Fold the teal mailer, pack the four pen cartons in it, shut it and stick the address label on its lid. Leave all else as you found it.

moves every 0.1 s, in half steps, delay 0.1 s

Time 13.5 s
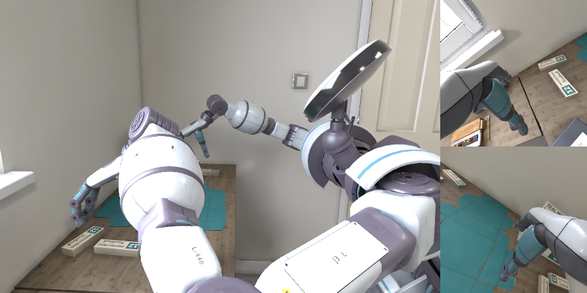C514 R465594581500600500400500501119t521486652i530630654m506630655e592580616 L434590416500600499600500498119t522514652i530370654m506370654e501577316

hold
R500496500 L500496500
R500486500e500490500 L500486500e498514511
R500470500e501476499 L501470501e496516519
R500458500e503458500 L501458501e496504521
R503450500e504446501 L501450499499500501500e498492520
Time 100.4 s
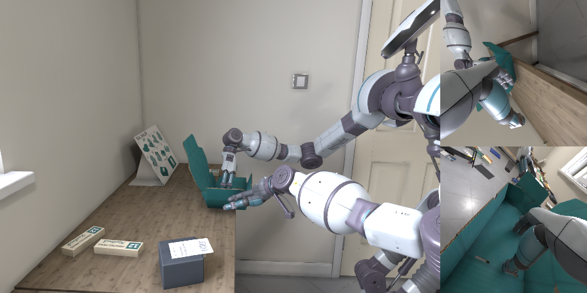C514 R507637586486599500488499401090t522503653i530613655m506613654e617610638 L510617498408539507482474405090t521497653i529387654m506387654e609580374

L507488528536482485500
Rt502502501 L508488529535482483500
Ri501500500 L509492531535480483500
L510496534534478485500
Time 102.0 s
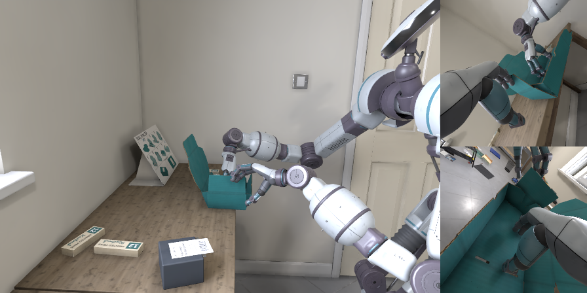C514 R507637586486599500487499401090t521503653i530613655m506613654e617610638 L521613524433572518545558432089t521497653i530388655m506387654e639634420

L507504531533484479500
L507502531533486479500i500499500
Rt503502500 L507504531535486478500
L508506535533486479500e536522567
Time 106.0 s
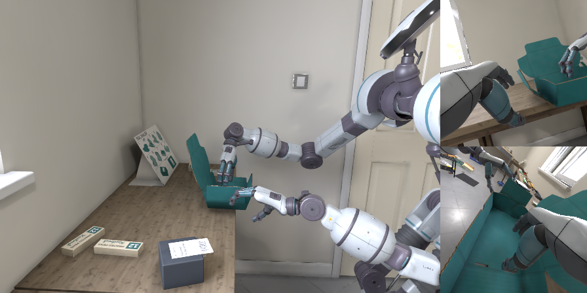C514 R507628589494599487468486406088t523504654i530612654m506613654e619609639 L523628511437566540573569501090t521497653i530387654m506387655e673645440

R499484530470546480500t499499500
R501484531470546480500
R502484530471546478500e537524493
R502484530471546478500e539526490
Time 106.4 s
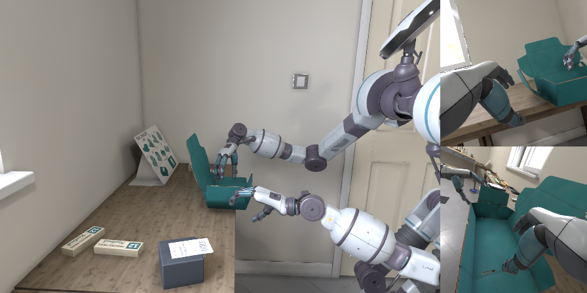C514 R507624595501594467437475426090t522503653i530613654m506613654e625613639 L523628511437566540573569501090t521497653i530387654m506387655e673645440

R502486530470546480500
R501486531471546481500
R499488530473544480500
R495492528474542481500
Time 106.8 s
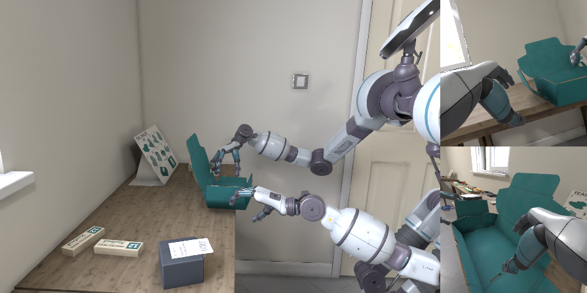C514 R508620601500584446412474460090t522503653i530613654m506613654e635619637 L523628511437566540573569501090t521497653i530387654m506387655e673645440

R490496529475542482500
R485502530475540482500
R484502532477540484500
R485504530477538484500
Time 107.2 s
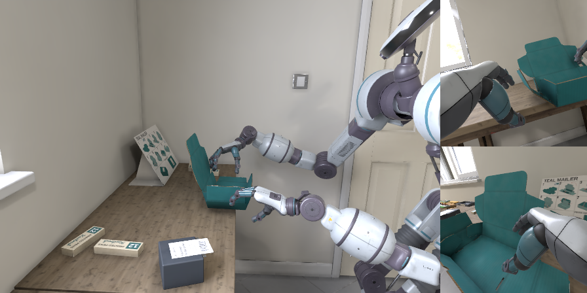C514 R505618605494575434403481487090t522503653i530613654m506613654e639621635 L523628511437566540573569501090t521497653i530387654m506387655e673645440

R484502529477538484500
R484502529475538482500
R484504529477540484500e512522473
R485504527477540484500e510522469
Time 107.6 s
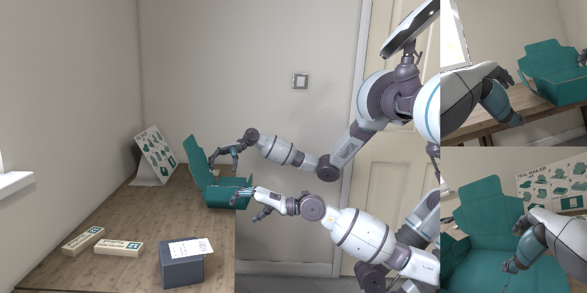C514 R501618611484564425401493516090t522503653i530613654m506613654e642624632 L523628511437566540573569501090t521497653i530387654m506387655e673645440

R487502526477538484500
R487500523480532486500
R491504519486524489500
R495502509493514493500
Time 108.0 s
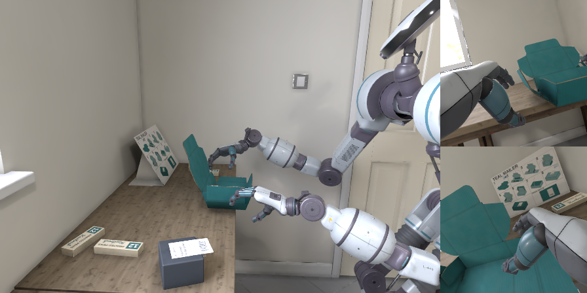C514 R498618616470554421409509541090t522503653i530613654m506613654e643628626 L523628511437566540573569501090t521497653i530387654m506387655e673645440

hold
R500500500
hold
hold
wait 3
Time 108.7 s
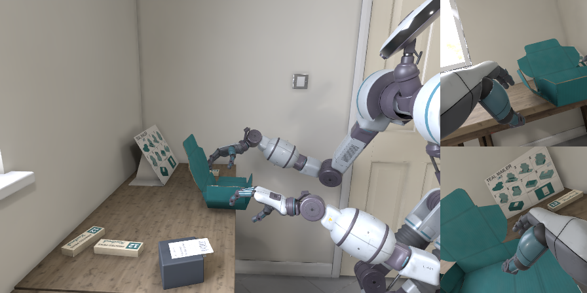C514 R498618617469554422410510543090t522503653i530613654m506613654e643629626 L523628511437566540573569501090t521497653i530387654m506387655e673645440

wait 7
R482508502
R463516504
R453526500
R457534493500502500500
R474538481
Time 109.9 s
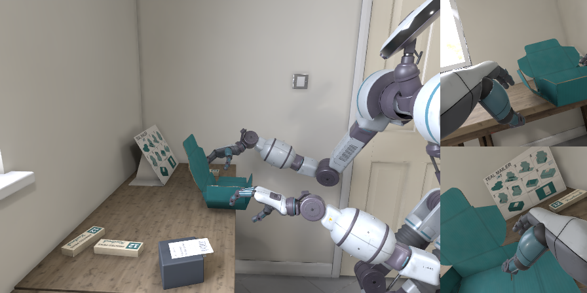C514 R492621617469554422410510542090t522503653i530613654m506613654e638628625 L523628511437566540573569501090t521497653i530387654m506387655e673645440

R489538471500500500500
R500534465500494500500
R500530462499490501500
R502526460499486501500
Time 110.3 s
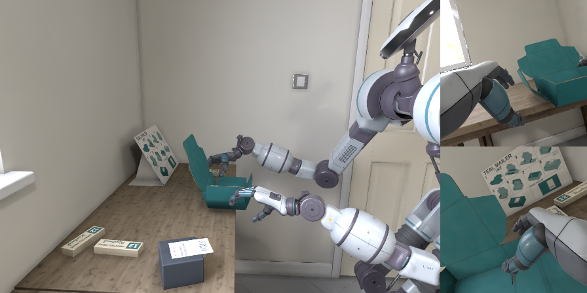C514 R488628612470554421410511541090t522503653i530613654m506613654e636629621 L523628511437566540573569501090t521497653i530387654m506387655e673645440

R502524460499482501500
R502520466499482501500
R502518469499484501500
R501510479
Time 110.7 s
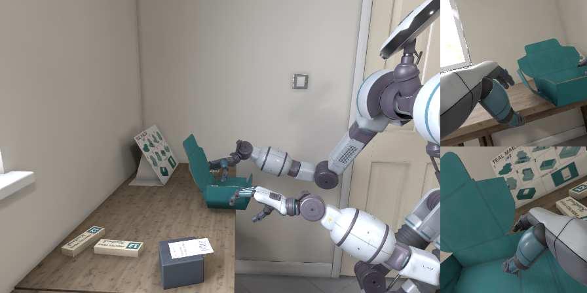C514 R489633604479553418405510531090t522503653i530613654m506613654e635630620 L523628511437566540573569501090t521497653i530387654m506387655e673645440

hold
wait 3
R500502500
Rt500503500i500496500m499497500
R500502500500498500500t500505500i500494500m500495500
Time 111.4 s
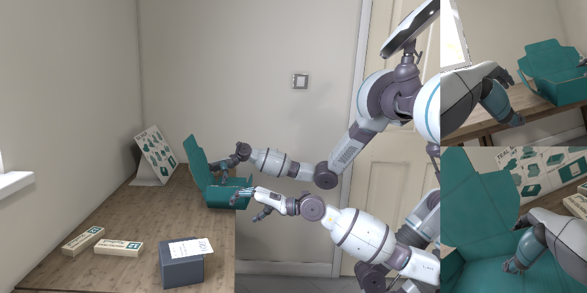C514 R489635602481552417404509527090t522503653i530613654m506614654e634630619 L523628511437566540573569501090t521497653i530387654m506387655e673645440

R499502499500496500500
Rt500504500i500494500m500495500
R499500499500498500500t500504500i500495500m499495500
R500500500500496500500t500504500i500495500m499495500
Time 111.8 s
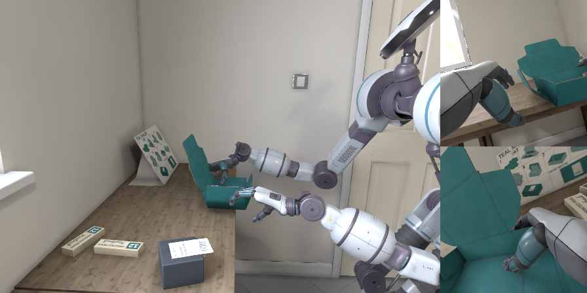C514 R489635601483552417404509526079t522508653i530606654m506608654e634629620 L523628511437566540573569501090t521497653i530387654m506387655e673645440

R500498500499496501500t500504500i500495500m500495500
R500498500499496501500t499504500i500495500m500495500
R499500499500496503500t499504500i500495500m500495500
R499498499500496503500t500504500i500495500m500495500
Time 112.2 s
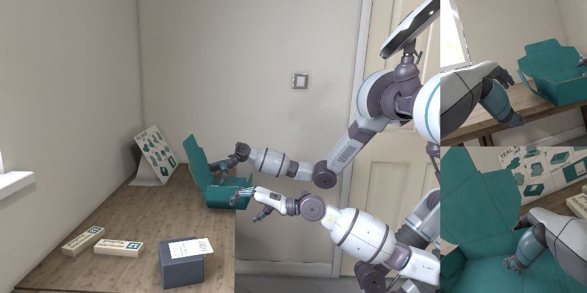C514 R489635601484552416403508523068t521513653i530600654m506602654e633629620 L523628511437566540573569501090t521497653i530387654m506387655e673645440

R499498499500496503500t500504500i500495500m500495500
R499498499500496503500t500504500i500495500m500495500
Rt500504500i500495500m500495500
R497500500499496501500t500504500i500495500m500495500
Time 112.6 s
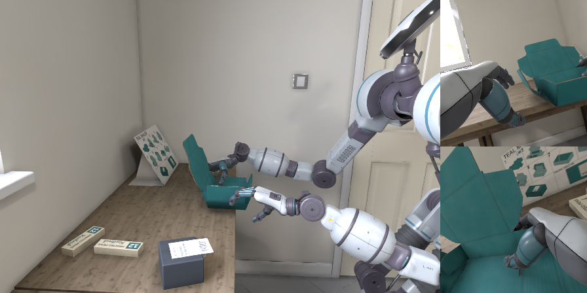C514 R489634601486552416402506520057t521517653i530594655m506596654e632629620 L523628511437566540573569501090t521497653i530387654m506387655e673645440

R499500499499496501500t500504500i500495500m500495500
Rt500504500i500495500m500495500
R500500500501498501500t500505500i500495500m500495500
R500498500t500505500i500495500m500496500
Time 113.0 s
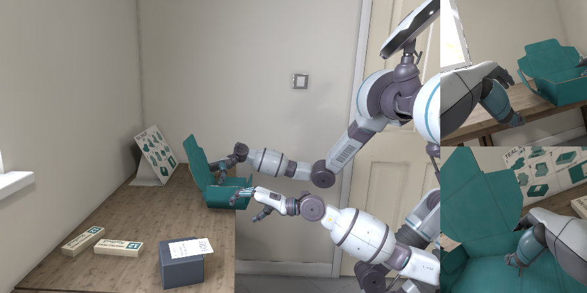C514 R489634601487551415402505518045t521522653i530587654m506589654e631628620 L523628511437566540573569501090t521497653i530387654m506387655e673645440

R500500500500498506500t500505500i500495500m500496500
R504502498500498514500t500505500i500495500m500496500
R507504498502498521500t500505500i500495500m500496500
R508504500504498525500t500505500i500495500m500496500
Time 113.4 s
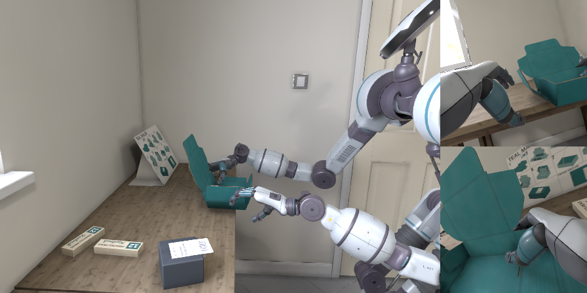C514 R489634601485551415401499517035t522528653i530581655m506585654e632629619 L523628511437566540573569501090t521497653i530387654m506387655e673645440

R507504498502498521500t500505500i500495500m500496500
Rt500505500i500495500m500496500
Rt500505500i500495500m500496500
Rt500505500i500495500m500496500
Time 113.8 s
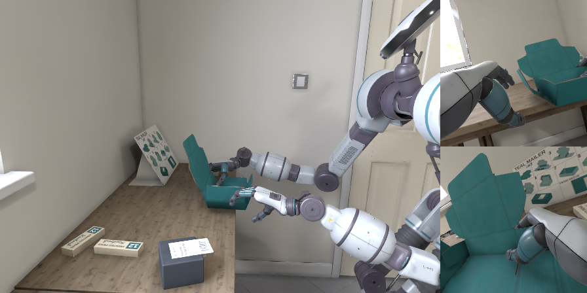C514 R490635601480550416402487516023t522534653i530575655m506579654e635631616 L523628511437566540573569501090t521497653i530387654m506387655e673645440

Rt500505500i500495500m500496500
Rt500505500i500494500m500496500
Rt500505500i500494500m500495500
Rt499505500i500494500m500495500
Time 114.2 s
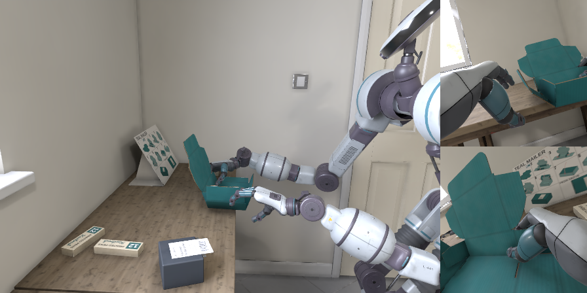C514 R490635601480550416402487516011t522540654i530569655m506574654e635631616 L523628511437566540573569501090t521497653i530387654m506387655e673645440

Rt499506500i500497500m500495500
Rt499500499i500499499m500495500
R500502500t500500499m500495500
R500502500m500495500
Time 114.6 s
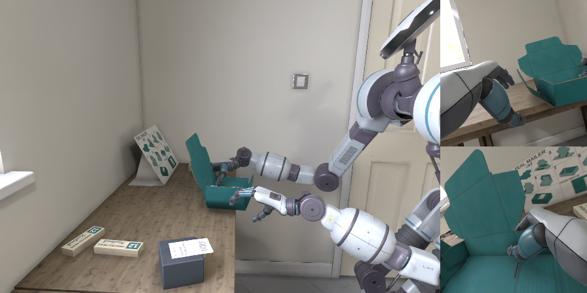C514 R490635601480550416402488516007t522541653i530568655m506568654e635631616 L523628511437566540573569501090t521497653i530387654m506387655e673645440

Rt500507499i500496499m500500499
Rt501520494i499487495m500497497 L500492506499502499500
Rt503532488i499479491m500494495 L499480518497506497500
Rt504535485i499475489m500491496 L499468530494510497500
